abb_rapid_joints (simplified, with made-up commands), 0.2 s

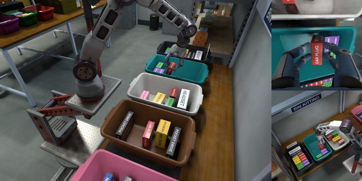R joints -34 28 98 8 65 -150, 677 315 174, -21 1 -98, -98 1 21, 28, tips 18 -22 146, 18 22 146, -18 21 146, -18 -22 146. Torso joints 448. Base. Camera 836 -613 731, -31 70 -64, 92 40 0
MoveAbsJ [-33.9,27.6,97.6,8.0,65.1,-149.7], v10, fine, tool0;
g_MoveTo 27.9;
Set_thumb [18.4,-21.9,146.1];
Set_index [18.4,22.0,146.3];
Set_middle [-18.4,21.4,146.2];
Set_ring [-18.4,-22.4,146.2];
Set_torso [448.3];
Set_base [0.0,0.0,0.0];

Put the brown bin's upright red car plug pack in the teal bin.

MoveAbsJ [-34.6,29.2,100.9,8.6,60.0,-149.8], v200, fine, tool0;
g_MoveTo 12.9;
Set_thumb [18.4,-13.7,143.5];
Set_index [18.4,10.2,142.8];
Set_middle [-18.4,8.5,141.9];
Set_ring [-18.4,-10.6,143.0];
Set_base [0.0,-0.2,0.0];
